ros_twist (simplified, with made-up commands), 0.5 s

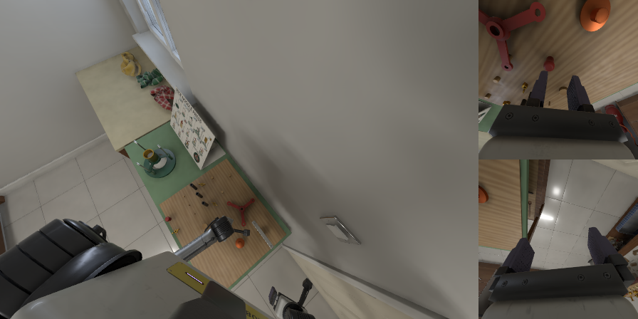R 50 -250 203, 0 0 -100, 0 -100 0, 94. L 165 78 111, 0 1 -100, -99 -11 0, 36. Base. Head 27 68. Camera 211 26 960, 33 17 -93, 46 -89 0

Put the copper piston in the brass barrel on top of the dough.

right_twist: {linear: {x: 0.000, y: 0.000, z: 0.000}, angular: {x: 0.00, y: 0.00, z: 0.00}}
right_gripper: {position: 0.094}
left_twist: {linear: {x: -0.061, y: -0.148, z: -0.040}, angular: {x: -0.02, y: 0.01, z: -0.07}}
left_gripper: {position: 0.036}
cmd_vel: {linear: {x: 0.000, y: 0.000}, angular: {z: 0.000}}
head: {pan: 0.00, tilt: 0.00}
